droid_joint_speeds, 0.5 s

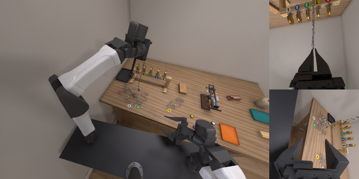R joints 20 -65 169 25 60 113, 210 -119 960, 47 70 -54, 80 -7 60, 75. L joints 32 13 66 37 106 7, 508 63 1179, 88 -24 -42, 27 96 1, 6. Camera 26 16 1497, 58 13 -81, 22 -98 0

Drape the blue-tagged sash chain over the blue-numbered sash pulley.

[0.00, 0.00, 0.00, 0.00, 0.00, 0.00, 0.00, 0.26, 0.14, 0.29, -1.00, 0.06, -0.15, 1.00]
